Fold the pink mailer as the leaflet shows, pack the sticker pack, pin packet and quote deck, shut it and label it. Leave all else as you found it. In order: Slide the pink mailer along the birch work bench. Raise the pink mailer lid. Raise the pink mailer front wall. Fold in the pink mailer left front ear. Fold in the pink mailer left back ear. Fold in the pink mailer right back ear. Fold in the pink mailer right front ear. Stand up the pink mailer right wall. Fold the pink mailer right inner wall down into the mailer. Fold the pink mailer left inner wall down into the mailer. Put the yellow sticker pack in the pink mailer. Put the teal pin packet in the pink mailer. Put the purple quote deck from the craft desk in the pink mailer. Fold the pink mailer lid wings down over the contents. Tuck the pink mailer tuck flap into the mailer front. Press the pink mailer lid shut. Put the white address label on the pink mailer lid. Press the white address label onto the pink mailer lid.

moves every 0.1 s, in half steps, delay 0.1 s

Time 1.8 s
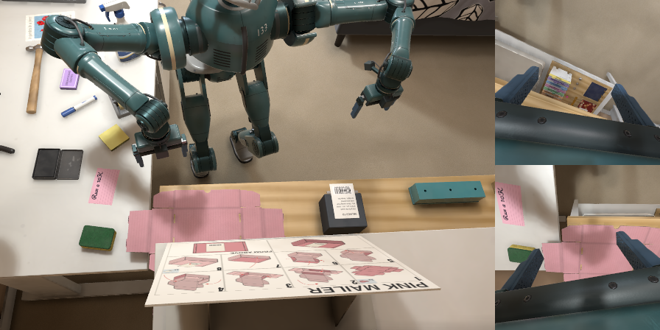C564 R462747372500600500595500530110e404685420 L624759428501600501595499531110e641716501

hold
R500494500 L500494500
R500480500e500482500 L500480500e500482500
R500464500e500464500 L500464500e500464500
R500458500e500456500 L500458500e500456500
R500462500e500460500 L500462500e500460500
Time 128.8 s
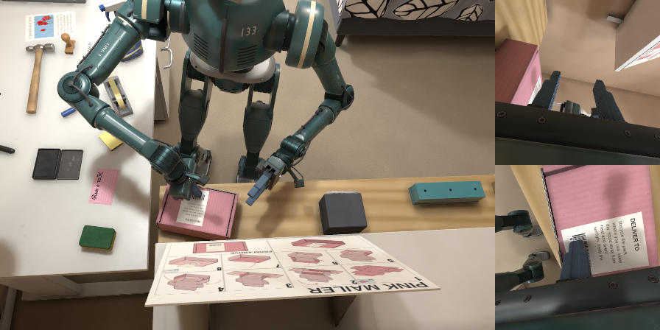C564 R487776357537592493484500401000e406719405 L525757345441500419500400500050e602767448

hold
hold
hold
L500500497
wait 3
R499476501501498501540
R493444502501498501540
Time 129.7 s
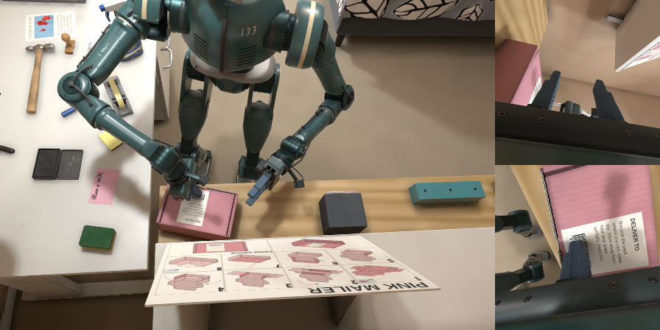C564 R487776357537593494484500401000e407719405 L525757345441500419500400500050e602767448

R469424498500500500540
R439430501500500500540
R417446502500500500540
R404460504500500500540
R401464504500500500540e445478550
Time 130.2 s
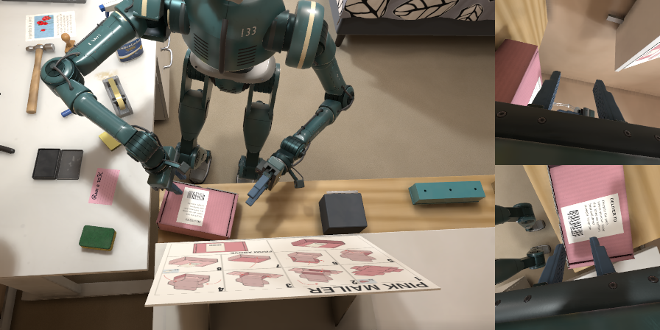C564 R472759357537593494484500401042e398711410 L525757345441500419500400500050e602767448

R402468503500500500534e452478549 Le497502500
R415474503
R432480503
R462486500
hold
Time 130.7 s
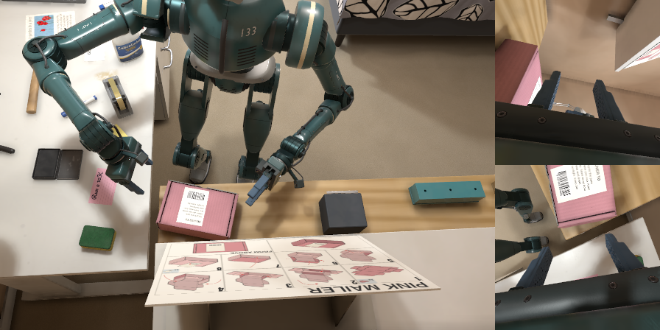C564 R449751358537593494484499401080e386707423 L525757345441500419500400500050e602767448

hold
hold
hold
hold
hold
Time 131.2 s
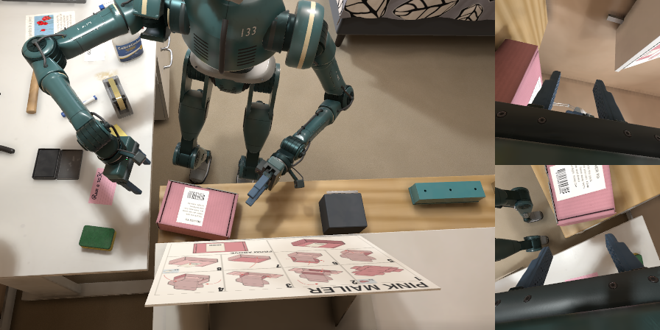C564 R449751358537593494484500401080e385706423 L525757345441500419500400500050e602767448

hold
hold
hold
hold
hold
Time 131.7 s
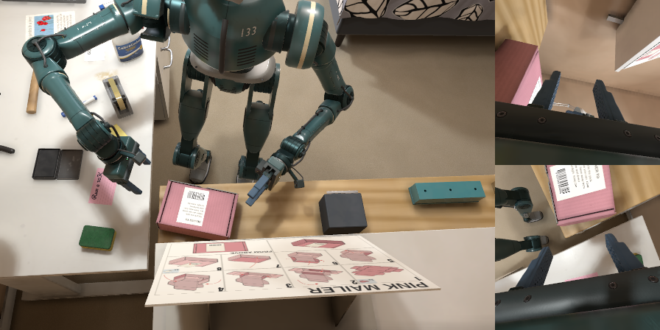C564 R449751358537593494484500401080e385706423 L525757345441500419500400500050e602767448

done
